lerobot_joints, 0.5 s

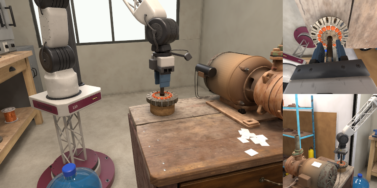R joints 4 9 25 106 0 40 -55, 741 -50 124, -1 0 -100, 78 -62 0, 35. Camera 1056 -683 330, -52 79 -34, 84 54 -4
{"j1.pos": 3.9, "j2.pos": 9.1, "j3.pos": 25.3, "j4.pos": 105.6, "j5.pos": -0.4, "j6.pos": 40.4, "j7.pos": -55.1, "grip.pos": 37}

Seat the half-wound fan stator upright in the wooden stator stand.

{"j1.pos": 4.2, "j2.pos": 7.2, "j3.pos": 24.0, "j4.pos": 105.8, "j5.pos": -0.3, "j6.pos": 43.4, "j7.pos": -55.4, "grip.pos": 100}
